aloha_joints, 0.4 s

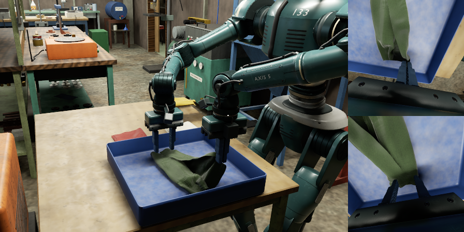R joints 64 16 -78 73 65 -87 -30, 506 -57 53, -1 -1 -100, 100 -6 -1, 42. L joints 91 36 -113 106 84 -69 -25, 427 143 95, 1 0 -100, -100 9 -1, 2. Torso joints 440. Base. Camera 891 757 518, -43 -83 -37, -89 45 2
[1.593, 0.634, -1.964, 1.843, 1.469, -1.200, -0.432, 0.02, 1.120, 0.271, -1.369, 1.282, 1.136, -1.525, -0.532, 0.38, 0.440, 0.000, 0.000, 0.000]

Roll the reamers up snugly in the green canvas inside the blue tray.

[1.594, 0.634, -1.963, 1.844, 1.469, -1.200, -0.432, 0.04, 1.106, 0.276, -1.374, 1.277, 1.127, -1.509, -0.538, 0.38, 0.440, 0.000, 0.000, 0.000]
